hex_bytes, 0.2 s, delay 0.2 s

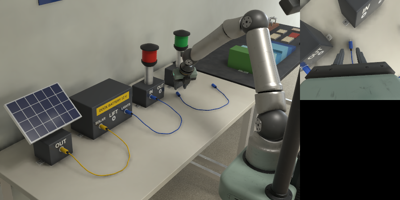R 173 834 1678, -12 89 44, 96 0 28, 37. Camera 900, 1 48 88, 100 -3 0

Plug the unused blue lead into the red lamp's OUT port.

8017FE82D800800800A98
